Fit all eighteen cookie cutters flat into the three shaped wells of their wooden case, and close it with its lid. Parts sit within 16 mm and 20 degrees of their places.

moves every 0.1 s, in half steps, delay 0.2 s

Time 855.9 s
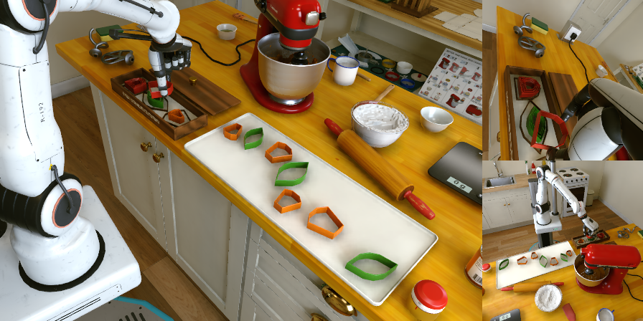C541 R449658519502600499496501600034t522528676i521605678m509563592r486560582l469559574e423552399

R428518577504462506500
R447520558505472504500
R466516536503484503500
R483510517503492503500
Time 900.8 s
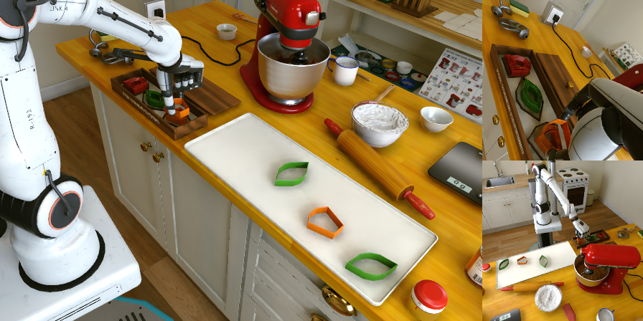C541 R461664502503600501518499598037t521527676i521607678m509563592r486559582l469559574e420550387

R498522499500502500500
R499522497
R501518498
R501512498
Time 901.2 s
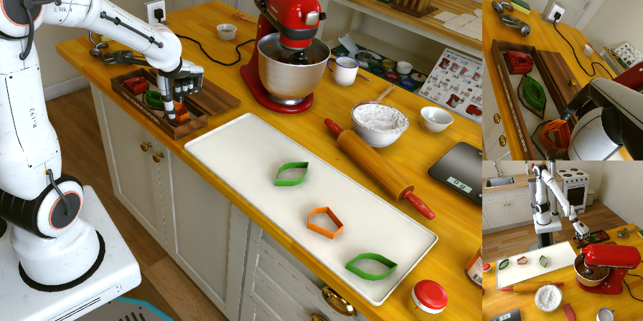C541 R460669502502600500519499598037t521527676i521607678m509563592r486559582l469559574e421550390

R499506497
hold
hold
hold
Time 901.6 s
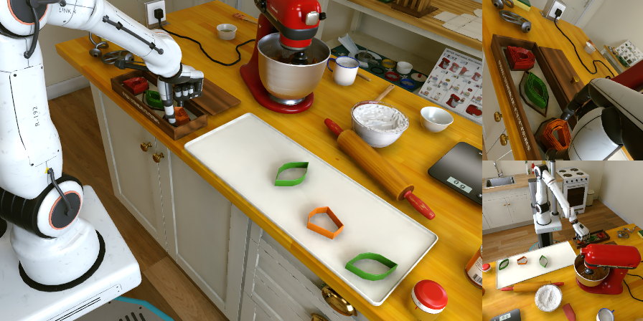C541 R461672502502600501519499598036t521527676i521607678m509563592r486559582l469559574e422551391

R501500498t500503500i500497500
Rt501500500i500499500
Rt500499500i500501500
R501496498t500498500i500502500
R501484498t500498500i500502500
R501470498t500497500i500503500
R505456493502502501500t500496500m500499505r500499503l501498503
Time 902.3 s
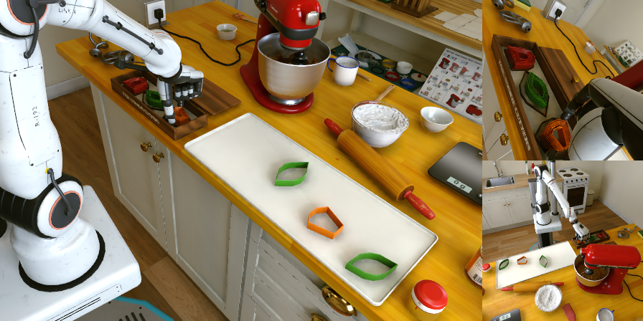C541 R460672502503600500519499598039t521525677i521609678m509563592r486559582l469559574e422551391

R512450485500504500500m500499508l501497504
R530458469500510500500m500500509r501496505l501497505
R548472450500518500500m500500507r500497505l501498504
R567486430499526502500m500500505r500498504
